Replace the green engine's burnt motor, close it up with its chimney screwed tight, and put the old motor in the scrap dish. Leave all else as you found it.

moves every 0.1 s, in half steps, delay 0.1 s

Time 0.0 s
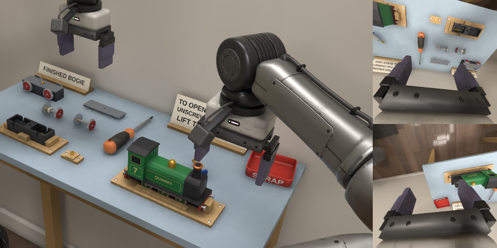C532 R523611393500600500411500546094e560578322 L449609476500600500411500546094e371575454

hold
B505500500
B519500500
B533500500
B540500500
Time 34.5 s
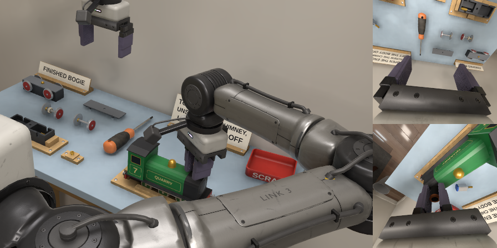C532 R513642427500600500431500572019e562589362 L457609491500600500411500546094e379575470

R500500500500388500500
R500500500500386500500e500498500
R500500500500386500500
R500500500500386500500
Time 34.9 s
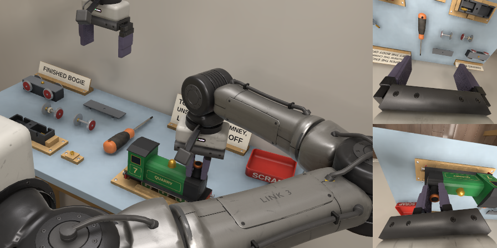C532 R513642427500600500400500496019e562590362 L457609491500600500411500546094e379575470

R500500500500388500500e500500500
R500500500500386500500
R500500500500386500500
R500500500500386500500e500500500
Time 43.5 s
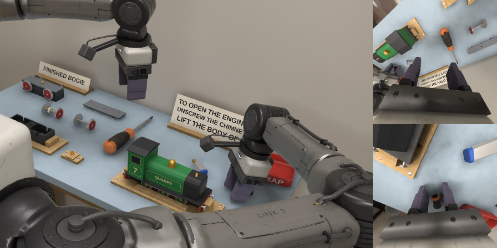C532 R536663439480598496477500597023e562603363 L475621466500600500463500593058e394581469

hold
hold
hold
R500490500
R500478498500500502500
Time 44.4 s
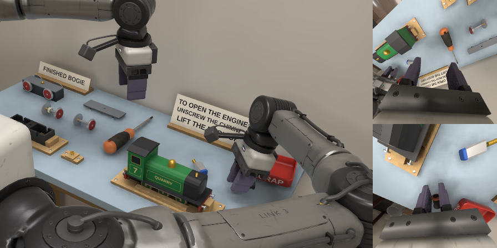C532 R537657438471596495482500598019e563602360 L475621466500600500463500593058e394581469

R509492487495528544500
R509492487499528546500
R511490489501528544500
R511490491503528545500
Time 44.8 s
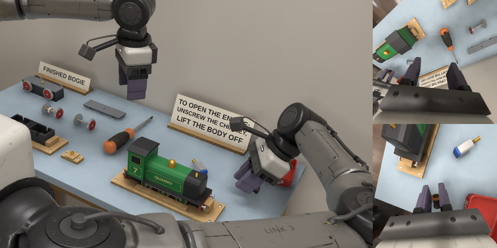C532 R539655436441581502503499600019e565608353 L475621466500600500463500593058e394581469

R511490491505526545500e508522465
R513490491507526545500
R515488492509528543500
R513490491511528543500
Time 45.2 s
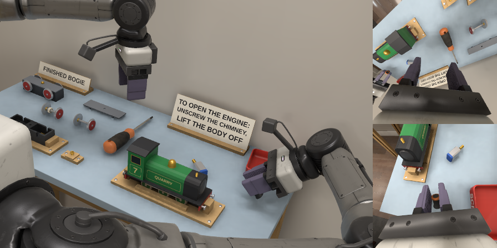C532 R541652434420557520524499597019e566614344 L475621466500600500463500593058e394581469

R515490492514528542500
R515490494514526540500e495544457
R513500495513520532500e489550467
R508516497510514521500e488546479
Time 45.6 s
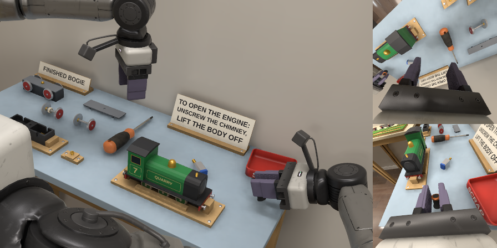C532 R545650432413528541543500590019e565623335 L475621466500600500463500593058e394581469

R504520498e489534489
R500518500502502502500e492522499
R498510500
R500506500
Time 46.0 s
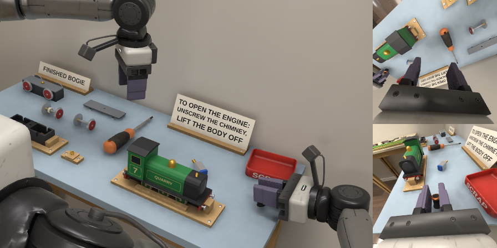C532 R545654432414521546547500588019e564628334 L475621466500600500463500593058e394581469

hold
hold
hold
R498502500
R500506500e496512500
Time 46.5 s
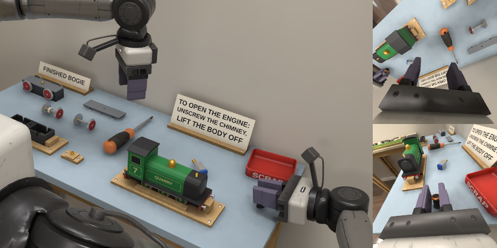C532 R545654432414521546547500588019e563628334 L475621466500600500463500593058e394581469

R500508500e494516501
R500506500e494514501
R500504500
R500502500
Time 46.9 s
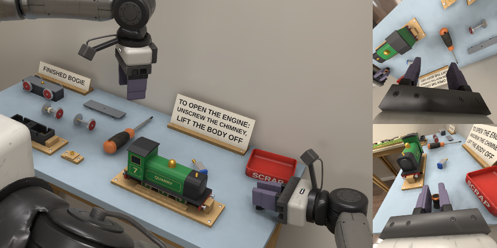C532 R545655432413521546547500588019e562631334 L475621466500600500463500593058e394581469

hold
hold
R500502500500500500518
hold
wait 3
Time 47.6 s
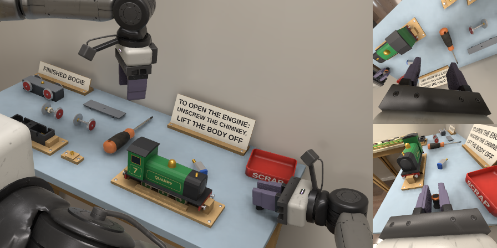C532 R545656432413521546547500588024e562631334 L475621466500600500463500593058e394581469

hold
hold
hold
R500496500496500496500
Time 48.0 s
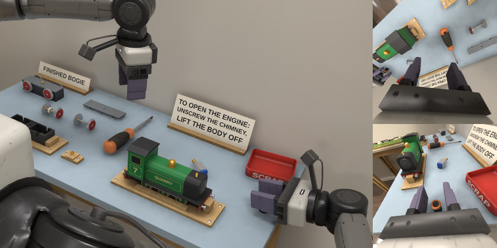C532 R545656432413521546547500588037e562631334 L475621466500600500463500593058e394581469

R500488500493500487500
R502478498489500475500
R504472498482500462500
R504478498477500455500
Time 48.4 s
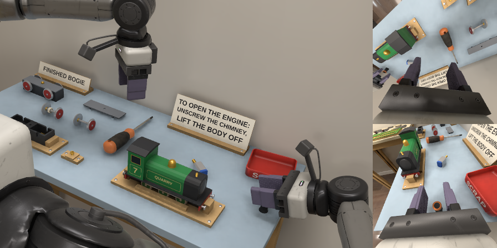C532 R546652432419540543547499588037e565624333 L475621466500600500463500593058e394581469

R504490498475500455500
R504502498477500455500
R504506496477500453500
R506506497477500453500
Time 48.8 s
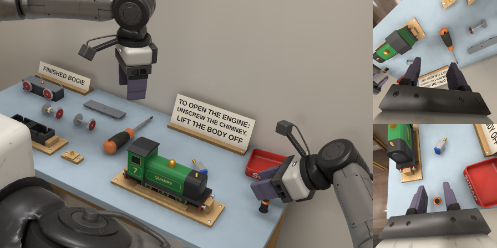C532 R546651431439572533547500588037e567615335 L475621466500600500463500593058e394581469

R506506497475500453500
R506506497475500453500
R506504497477500453500e501464532
R508502497477500453500
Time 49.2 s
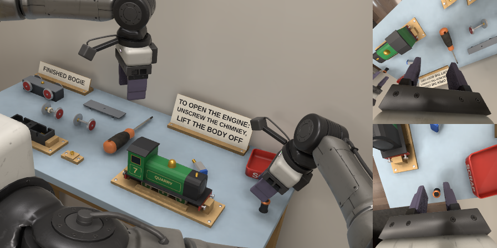C532 R548652430468593518547499588037e568608341 L475621466500600500463500593058e394581469

R508500497475500453500
R504500496478500461500
R504500498485498470500
R504500498490498481500
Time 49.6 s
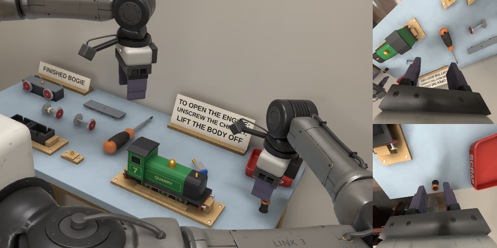C532 R549652430497600502546499589037e567603348 L475621466500600500463500593058e394581469

hold
hold
hold
L510504485500510500500
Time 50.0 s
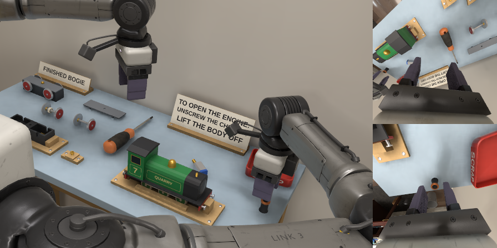C532 R550652430500600500546500589037e566603350 L475621466500600500463500593058e394581469

L522510468500524500500
L540518446500538500500
L552522429500552500500
L559526420500560500500
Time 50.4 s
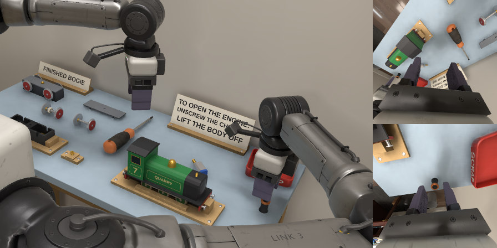C532 R550652430500600500546500589037e566603350 L483624455500600500489500599058e402583466

L559530418500562500500e567510475
L557540422500560500500
L549546433500554500500
L531546455500542500500
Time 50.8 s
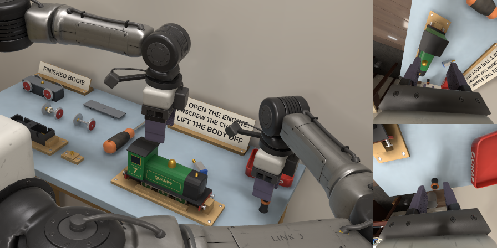C532 R550652430500600500546500589037e566603350 L495632439499600500534500594058e417587461

L514538479500528500500
L505522492500516500500
L502506498
L500500500
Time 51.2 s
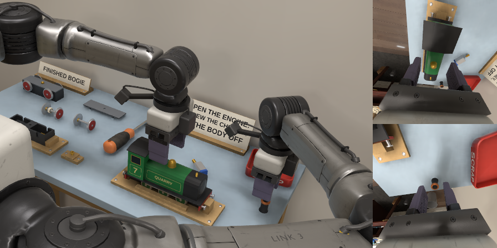C532 R550652430500600500546500589037e566603350 L497637436499600501547500588058e419590459

hold
hold
hold
L500518500
L500536500500498500500
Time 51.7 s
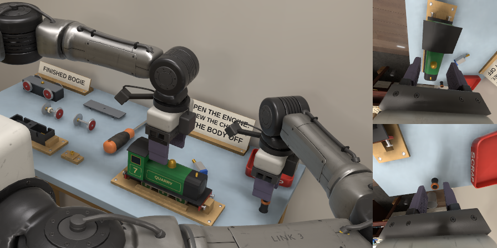C532 R550652430500600500546500589037e566603350 L497639436500600501547500588058e419591460

L498550500
L498554500
L498546500
L500530500
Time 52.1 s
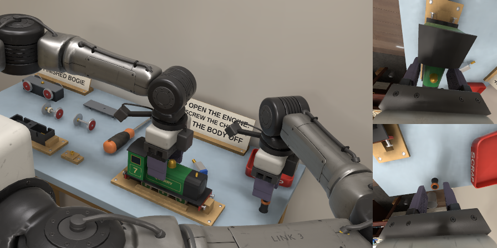C532 R550652430500600500546500589037e566603350 L497650436499600501546500589058e419598460

R500500500 L500516500
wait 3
R500500500500500500497 L500500500500500500493
hold
L500500500500500500493
hold
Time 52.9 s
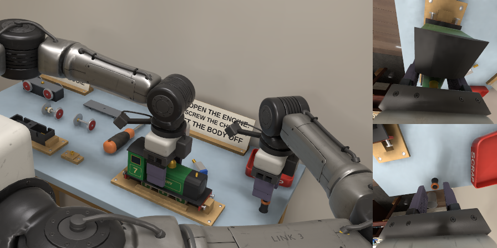C532 R550653430500600500546500589037e566603350 L497652435500600501546500589058e419599460

hold
L500500500500500500493
hold
L500500500500500500493
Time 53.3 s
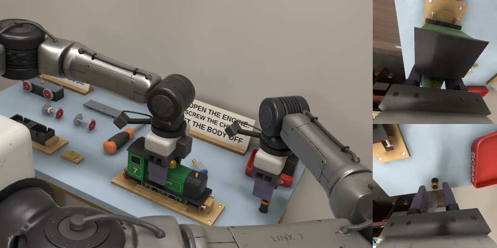C532 R550653430500600500546500589034e566603350 L497652435500600501546500589045e419599460

hold
hold
L500490500
L500476500500500500493
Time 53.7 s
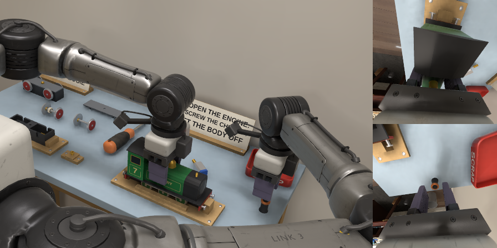C532 R550653430500600500546500589034e566603350 L496651435500600501546500589044e419599460

L502460500e498470502
L502448500
R500500500 L500440500
L500440500
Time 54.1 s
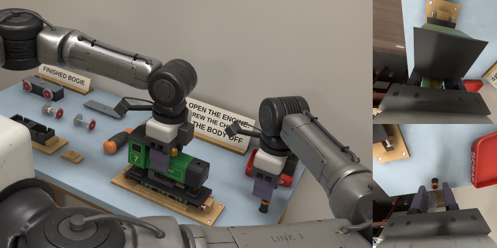C532 R550653430500600500546500589034e566603350 L497641435500600501546500589044e419592460

L491446505
L479458512
L457470524
L432482535
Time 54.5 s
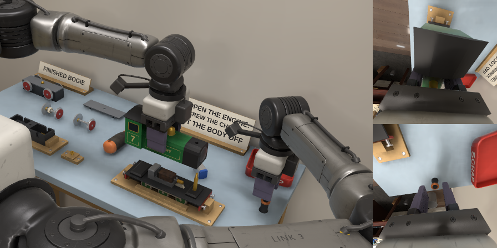C532 R550653430500600500546500589034e566603350 L492631438500600501546499589044e414587462

R496494500500490500500 L415490543e414490535
R492482501500468500500 L411494547
R482472502500444500500 L413496547
R467468505500424500500 L413500547
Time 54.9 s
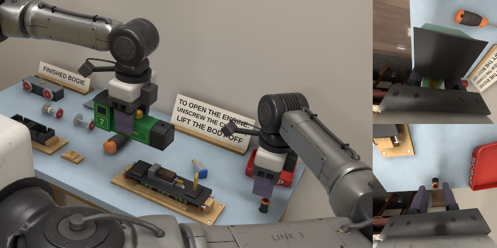C532 R548649430500600501524499597034e566602350 L473629448500600501546500589044e394586469

R455472505500414500500 L411502547
R449476505500410500500e494486519 L411502547e404500510
R447480504500408500500e494484519 L413500547e407496504
R447484504500410500500 L417500545
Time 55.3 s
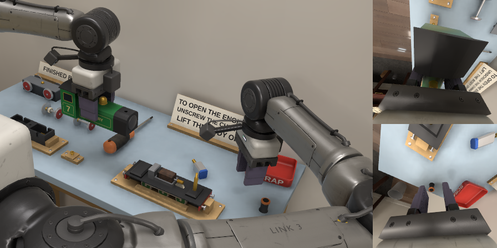C532 R537643431500600501458499591034e565599354 L453630458500600500546500589044e373587472

R447486506500410500500 L430500537
R445486506500410500500 L449500527
R447488504500410500500 L470500517
R447490504500410500500e489492527
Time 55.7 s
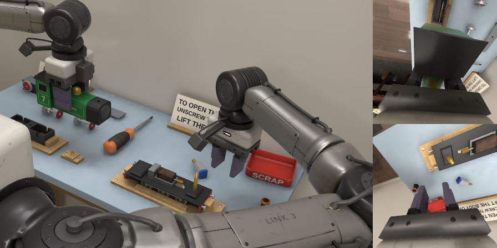C532 R525641432499600501410499544034e563599359 L442630465500600500546500589044e361588471

R445490506498410500500e486486533
R445490506500408500500
R445492506500408500500
R445492504500410500500
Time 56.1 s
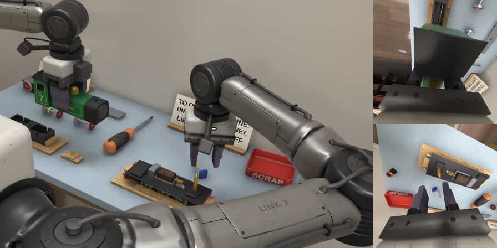C532 R513639433500600500403500477034e560597366 L442630465500600500546500589044e360588471

R443496504500410500500
R443498506500410500500
R451502505500418500500e480496532
R463508504500434500500
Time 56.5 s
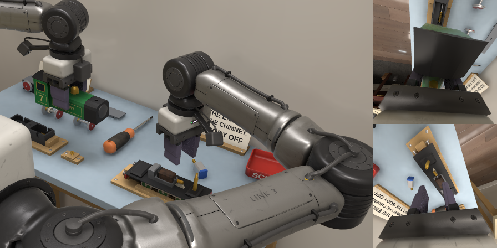C532 R501638434500600500437500422034e556597374 L442630465500600500546500589044e360588471

R480510502500456500500
R492506501
R498502500500496500500
hold
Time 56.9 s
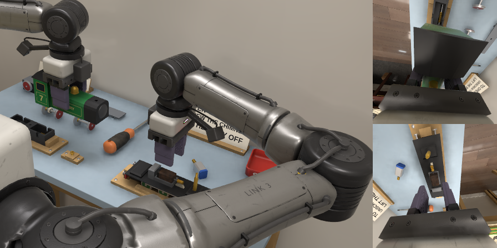C532 R499640434500600500454500411034e555597376 L442630465500600500546500589044e360588471

hold
R500516500
R500532500
R500546500
R500550500500498500500
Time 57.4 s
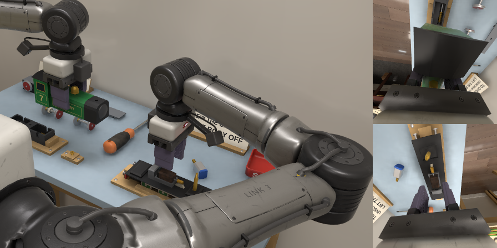C532 R499644434500600499454500411034e555601376 L442630465500600500546500589044e360588471

R500542500
R500530500
R500516500
hold
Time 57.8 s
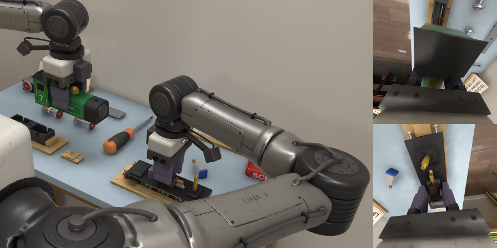C532 R499652434500600499454500411034e554605375 L442630465500600500546500589044e360588471

hold
R500498500500500500466
hold
hold
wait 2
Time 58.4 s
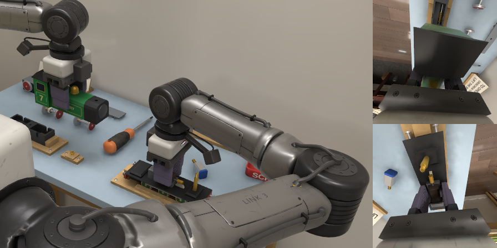C532 R499652434500600499454500411022e554605375 L442630465500600500546500589044e360588471

hold
R500498500
R500482500
R500462502
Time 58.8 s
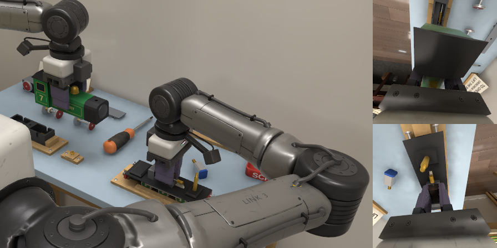C532 R499652434500600499454500411020e554604375 L442630465500600500546500589044e360588471

R502446502
R508436503
R533444514500498500500e507464493
R558460526e509472487
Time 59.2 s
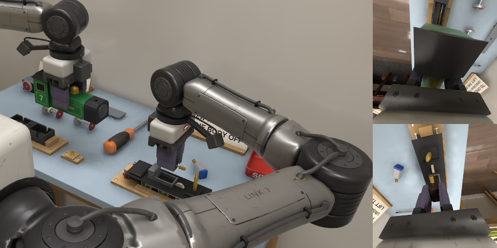C532 R500640435500600500455500411019e555597375 L442630465500600500546500589044e360588471

R579482535500498500500e512490481
R591504538500496500500e512498481
R596520540500496500500
R596524540502496500500
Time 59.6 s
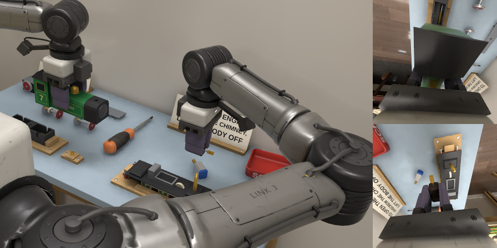C532 R518638443500600499457499410019e557596372 L442630465500600500546500589044e360589471

R594528540
R594534540500496498500
R592534540500496498500
R592534540
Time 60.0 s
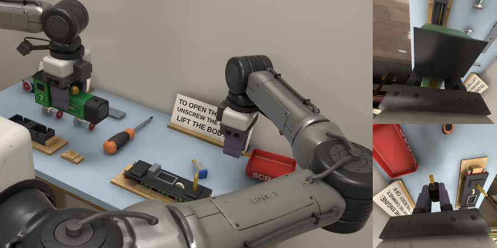C532 R538644451499600499460499409019e557599373 L442630465500600500546500589044e360588471

R590532540500496498500
R583530537e478504532
R565524529
R544516519502498498500
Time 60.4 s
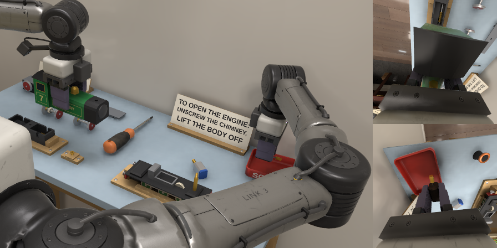C532 R557651459500600499461499408019e553601379 L442630465500600500546500589044e360589471

R523508510
hold
hold
hold
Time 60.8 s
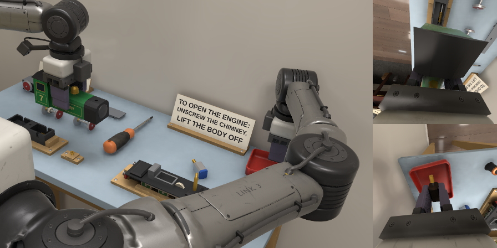C532 R561652461500600500462500407019e552602380 L442630465500600500546500589044e360588471

R500512500
R500524500
R498532502
R498532502
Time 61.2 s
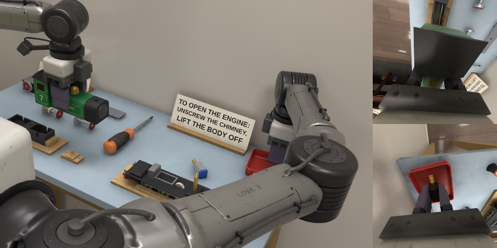C532 R561656461500600500462500407019e551604380 L442630465500600500546500589044e360588471

R500528500
R502522500
hold
R500502500
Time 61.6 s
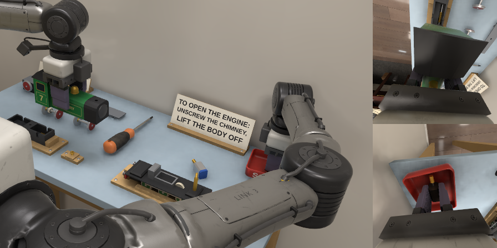C532 R561661461500600500462500407020e550606381 L442630465500600500546500589044e360588471

hold
hold
R500502500500500500517
hold
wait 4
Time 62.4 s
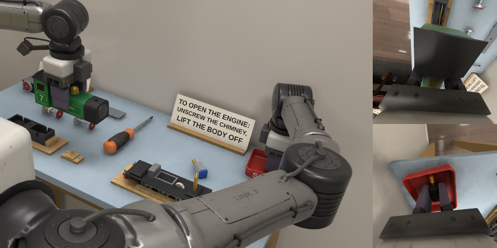C532 R561661461500600500462500407019e550607381 L442630465500600500546500589044e360588471

hold
R500500500
hold
hold
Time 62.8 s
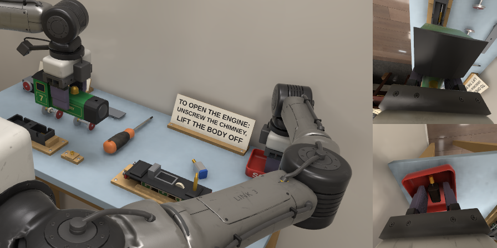C532 R561662461500600500462500407036e550607381 L442630465500600500546500589044e360588471

R500492500
R500476500
R496464500500504500500
R490458499500508500500
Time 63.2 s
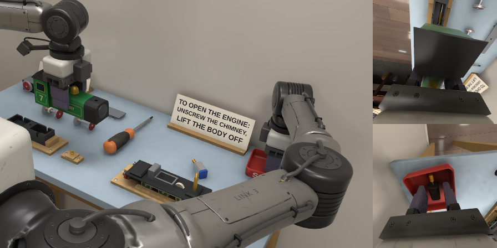C532 R561658461500600500462500408036e551605380 L442630465500600500546500589044e360588471

R470464497500518502500
R440472494500530502500e509482489
R419486489498540500500
R409496486498544500500
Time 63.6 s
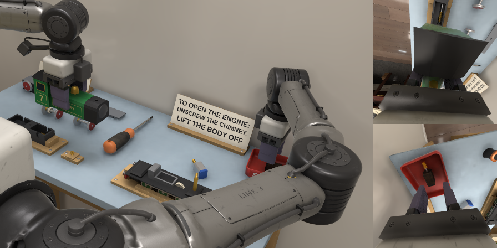C532 R552651460500600500447500415036e553601378 L442630465500600500546500589044e360589471

R405500488500546500500
R403502488500546502500
R405504488500544502500
R409506488500542500500
